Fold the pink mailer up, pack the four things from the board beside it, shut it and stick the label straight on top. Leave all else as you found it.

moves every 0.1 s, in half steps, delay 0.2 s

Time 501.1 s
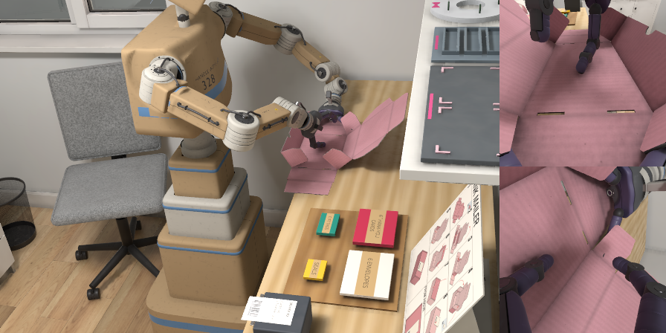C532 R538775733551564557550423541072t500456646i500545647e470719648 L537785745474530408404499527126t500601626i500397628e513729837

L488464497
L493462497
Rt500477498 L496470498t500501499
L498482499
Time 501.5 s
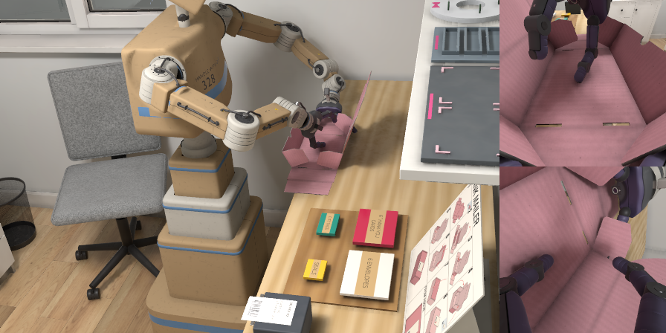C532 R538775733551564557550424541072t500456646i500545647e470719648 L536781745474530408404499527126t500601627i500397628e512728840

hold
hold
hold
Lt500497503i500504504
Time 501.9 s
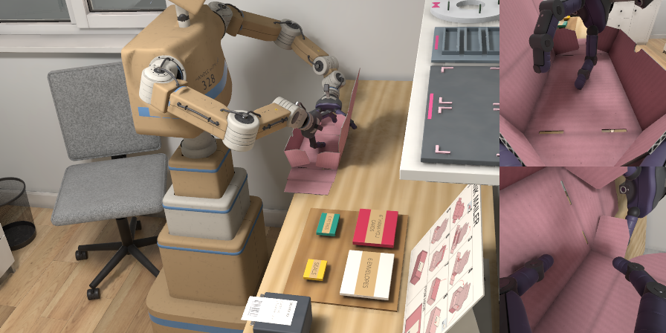C532 R538775733551564557550423541072t500456646i500545647e470719648 L536778745474530408404500527126t500601626i500397628e513726842

Lt500495504i500507505
hold
L497496501
L499496502t500496503i500504503
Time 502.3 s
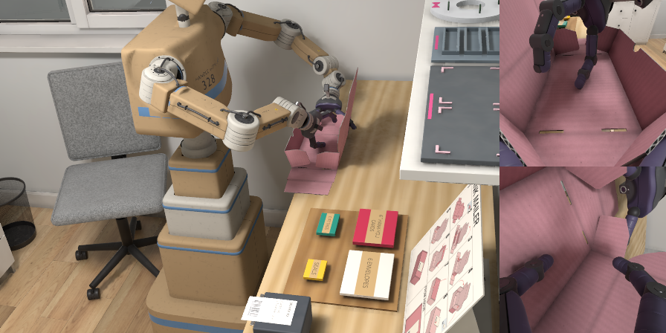C532 R538775733551564557550423541072t500456646i500545647e470719648 L536778745474530408404500527126t500598629i500401631e513726842

L498496504i500504503
L498496504
L500494504t500498502
L500494504i500502501
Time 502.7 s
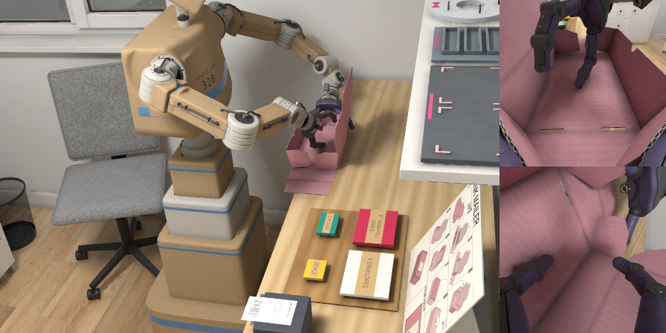C532 R538775733551564557550423540072t500456646i500545647e470719648 L536777745474530408404500527126t500594631i500405634e513726842

L499494506t500498501i500502501
Lt500497502i500504502
Li500504502
hold
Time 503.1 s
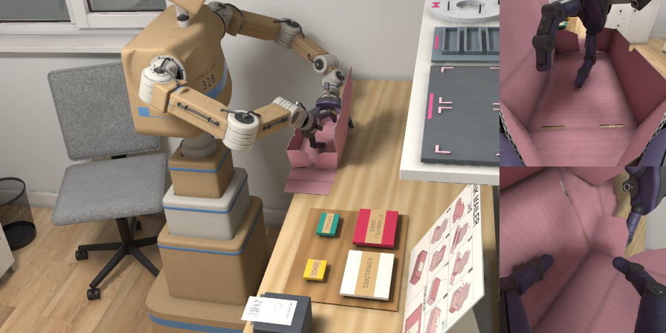C532 R538775733551564557550423540072t500456646i500545647e470719648 L536777747474530408404500527126t500592633i500407635e513725843

Lt500495504i500507503
Lt500494504i500507503
Lt500494504i500507503
R494498495 Lt500495503i500506503
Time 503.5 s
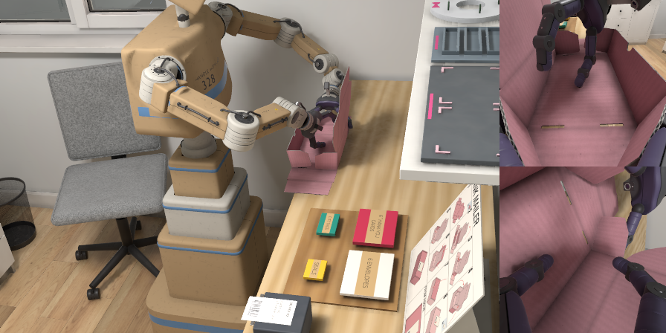C532 R538775733551564557550423541072t500456646i500545647e470719648 L536777747474530408404500527126t500589636i500412637e513725843

R493470497e505476494 Li500506503
R489448472503498504500 Lt500496503i500507504
R479440432508492506500t500490498 Lt500495503i500506504
R473436400512488508500t500511502 Lt500495503i500506503
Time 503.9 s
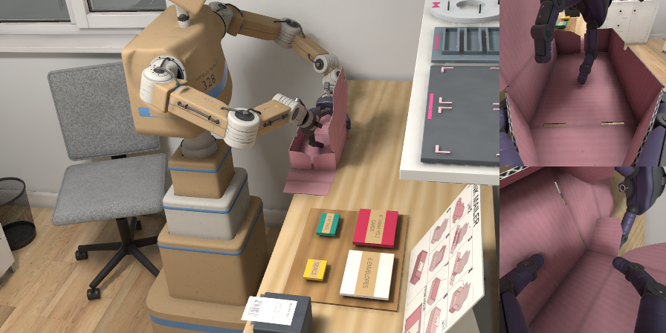C532 R537772733551564557550424541089t500439645i500545647e470717647 L536777747474530408404500527126t500585639i500418640e513725843

R471440390513486511500t500518502 Lt500495503i500508504
R470440388513484511500t500516502 Lt500495503i500508504
R471440390513484511500 Lt500494503i500509504
R470442392513484511500e456456459 Lt500493503i500510504
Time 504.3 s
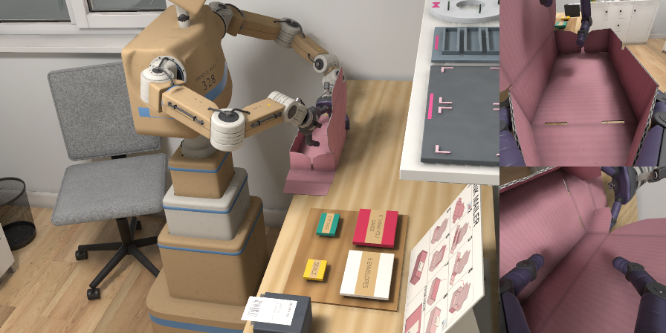C532 R533760713542563565552424539080t500448646i500545647e462709634 L536777747474530408404500527126t500582641i500420642e513725843

R471442390513486511500t500502500
R485440393513486511500t500501500 Lt500493504i500511505
R509444404511488510500
R534458439506490505500
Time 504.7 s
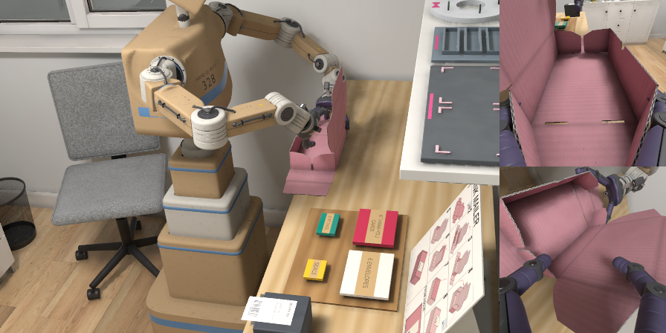C532 R527749691531559574554425538075t500454646i500545647e451701624 L536777747474530408404500527126t500582641i500421642e513725843

R552484490500492496500
R550508526497492492500
R531520542495492491500
R519518534493484479500i500501500 Lt500492503i500513505
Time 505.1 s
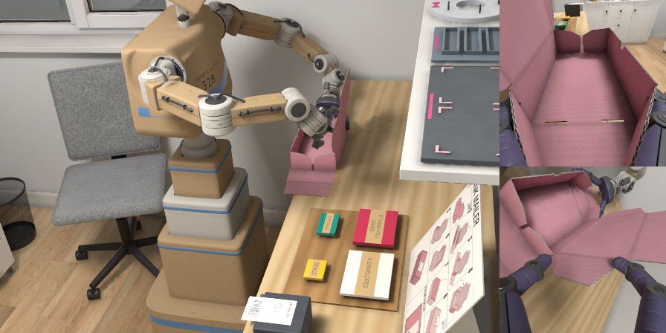C532 R535743682525557578552424539075t500454646i500545647e457694628 L536777746474530408404500527126t500582642i500420642e513725843

R518504513484468455500i500501499
R518496500482462445500
R518494500484468455500
R512498503489480472500i500501500
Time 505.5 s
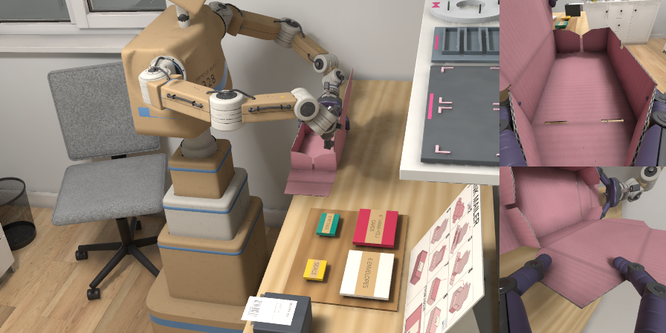C532 R540746687525558578526419552075t500454646i500545647e464695634 L536777746474530408404500527126t500581642i500420642e512725844

R505498503495492487500
R493498501505508509500
R479498498514528536500 L496498500t500495502i500515506
R468496478517536548500
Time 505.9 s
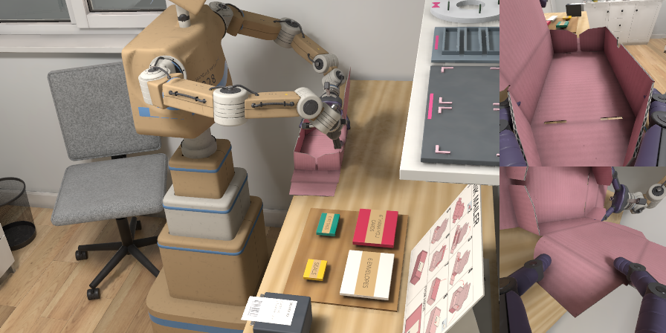C532 R543746687525558578506419558076t500453646i500546646e466693636 L537777747475530408403500526126t500580642i500419642e512725844

R463496444514532545500i500499500
R462496413511522532500
R464496400506512516500
R471498417
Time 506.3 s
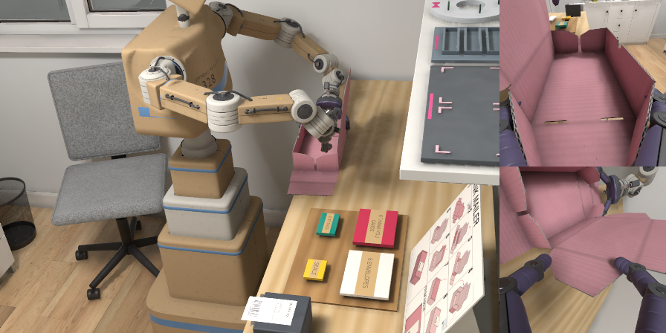C532 R538746682525558578538420547076t500454646i500546646e462695632 L537777747475530408404500527126t500581642i500420642e512725844

R484496459
hold
R496498503
R496498503
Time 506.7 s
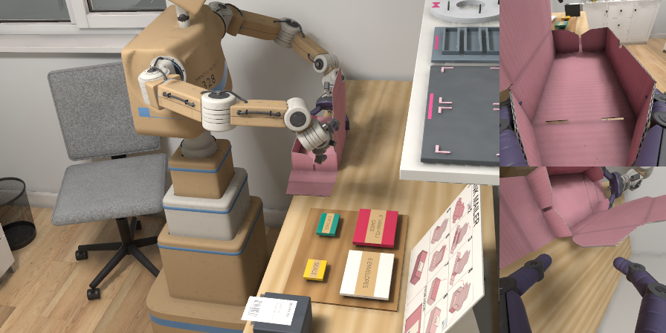C532 R533746666525557578546422542075t500454646i500545646e459692629 L536777747474530408404500527126t500581642i500421643e512725844

hold
hold
R496498505
hold
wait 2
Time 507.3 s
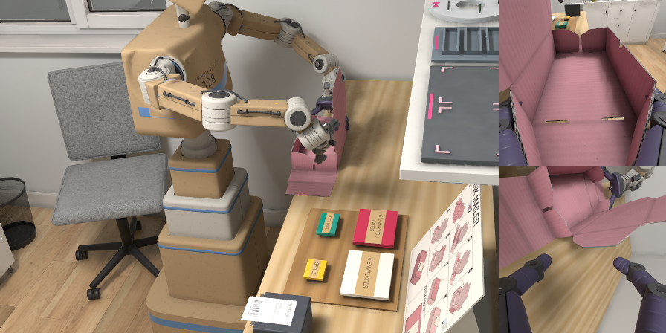C532 R533746666525558578546422543075t500454646i500545646e459692629 L536777747474530408404500527126t500581642i500421643e512725843

R449508513497488488500e453506464
R411514528494480479500e415514441
R437494547501494498500
R501468558507514523500
R555460547507518528500
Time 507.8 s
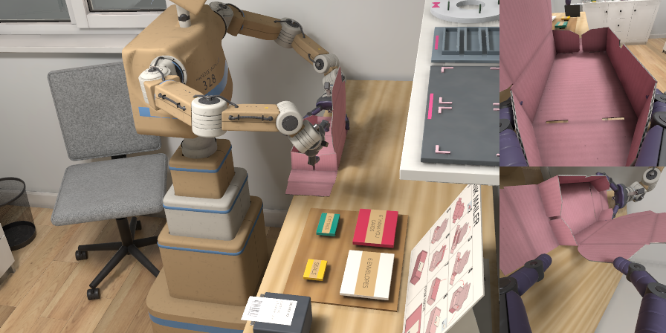C532 R524748669524557578538420547075t500454646i500545646e449693622 L537777747474530408404500527126t500582641i500422643e513725844

R577468524506512516500
R566492525502502501500
R539514539497496492500
R519524543496494489500
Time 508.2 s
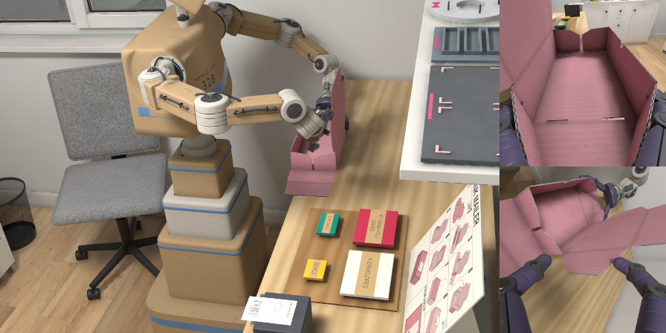C532 R530742677523558578551425541075t500454646i500545646e457692628 L536777746474530408404500527126t500582641i500422643e513725843

R511520537497492488500
R513510520492476467500
R516498503484462446500
R520494501483460443500
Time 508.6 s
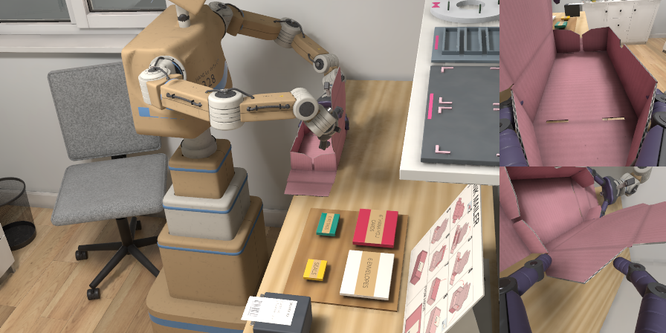C532 R538746685523557579546422543075t500454646i500545646e463694633 L536777746474530408404500527126t500582641i500422643e513725843

R520496505485466453500
R513498506491482473500
R501498503496498494500
R484498497507522526500
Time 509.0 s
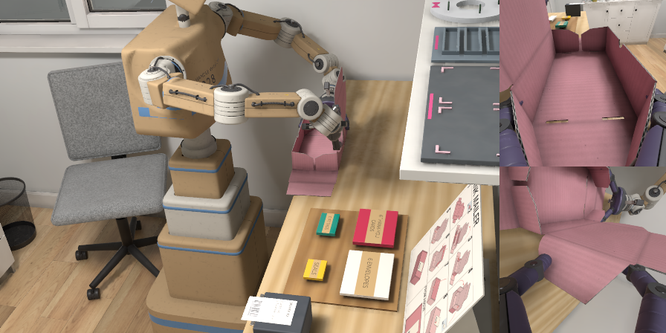C532 R543746686522557579503419558075t500454646i500545646e467692637 L537777746475530408404500527126t500582641i500422643e512725844

R469496487516540554500
R462496459517540557500
R463496429513530542500
R466496406507516521500
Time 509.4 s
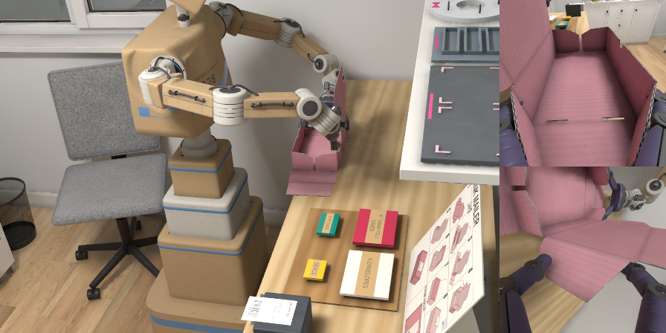C532 R541746685523558578522418554075t500454646i500545646e465693635 L537777747475530408404500527126t500582641i500422643e512725844

R468498405503506508500
R480498437
R490496480
hold
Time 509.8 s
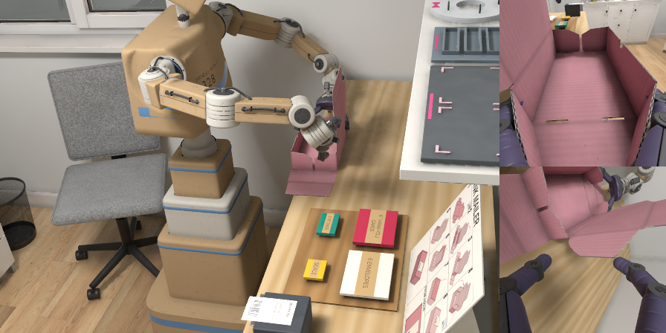C532 R534746667523557579545422544075t500454646i500545646e461691631 L536777747474530408404500527126t500582641i500422643e512725844

hold
R469518500510526512500t500505500i500494500e442538450
R443536494519554525500t500511500i500488500e378572412
R426540484524570529500t500511500i500488500e341584414 L496498498500500500500
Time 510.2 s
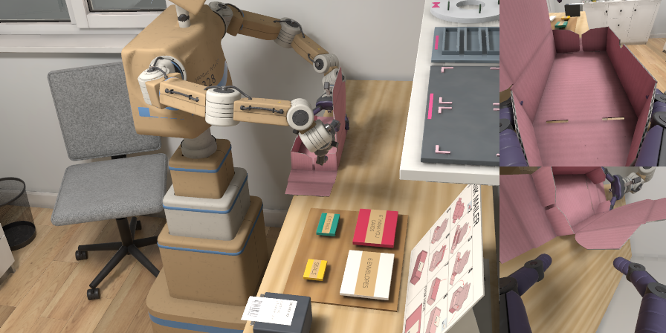C532 R534746664523558578545422544075t500454646i500545646e461691631 L536777747474530408404500527126t500582641i500422643e513725843

R426538484524574529500t500512500i500488500e344570442
R429540490524572527500t500505500i500496500e359546465
R428544496529572527500t500504499i500494499e370520479
R427546505533572523500t500504500i500497500
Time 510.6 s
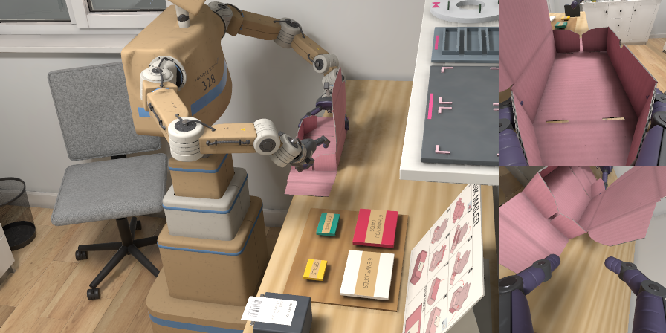C532 R522754662545553571571430508051t500466646i500533646e433705615 L536777746474530408404500527126t500582641i500422643e512725843

R424548510536572522500t500505500i500496500
R425550513537570520500t500501500i500500501
R428552516537570516500t500504499i500493499
R428554516537570516500t500501500i500497500
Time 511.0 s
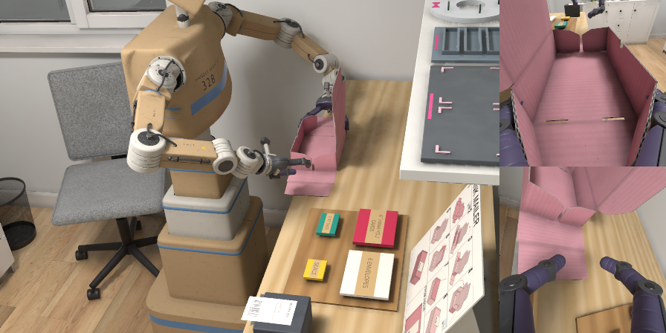C532 R507764661568550553573448456040t500472646i500528646e408707612 L536777746474530408404500527126t500582641i500422643e513725843

R432554516537570516500t500504499i500496499
R455564510538568514500t500500501i500501501
R485572504536564508500
R502574501531556504500
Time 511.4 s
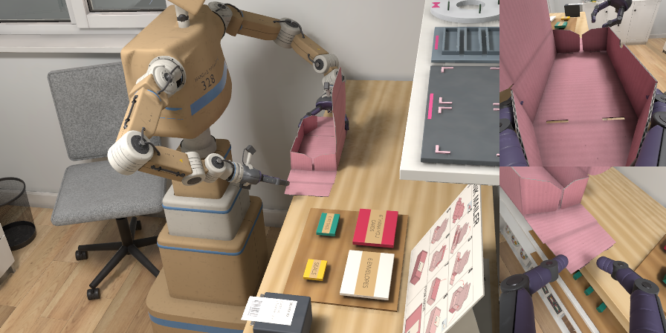C532 R493776663582550528545473415034t500474646i500525646e400709614 L536777746474530408404500527126t500582641i500422643e513725843

R506562501524550501500e527598540
R518538500514544498500
R530512497505538498500
R526486497501528498500
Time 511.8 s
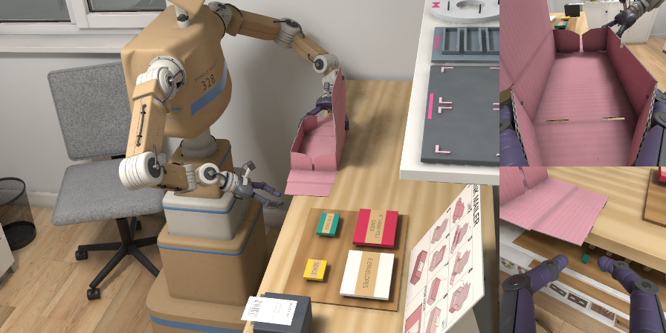C532 R491791663586550505507497400035t500474647i500526647e403728620 L536777746474530408404500527126t500582641i500422643e513725843

R516462499498514499500
R517430502485476499500
R528404502470434497500
R537392516464418496500
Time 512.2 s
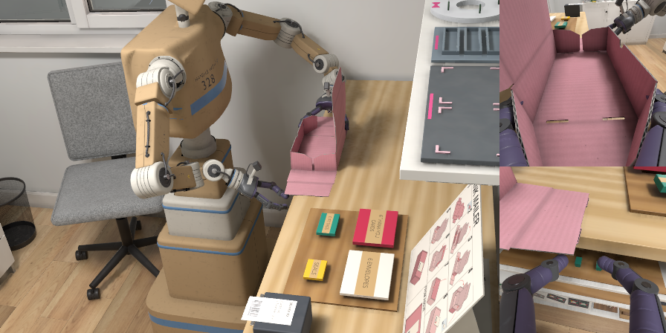C532 R496790662586550489488500401035t500474647i500526647e407738625 L536777746474530408404500527126t500582641i500422643e513725843

R542390536465422494500t500500499
R551398560470436492500 L496498503
R561410576474446490500
R567432581481464489500t500499500 Lt500491504i500514505
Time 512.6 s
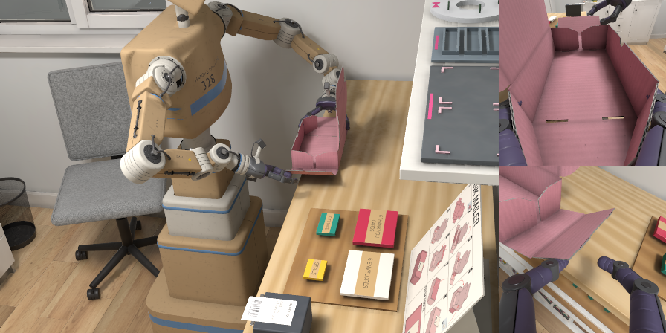C532 R503769666586548519534477409035t500474646i500526647e407715614 L537777746475530408404500527126t500583641i500420643e512725843

R570450581489480490500e604518515
R564474573497502496500e608530525
R563492564503520499500e607542541
R556514549512540503500
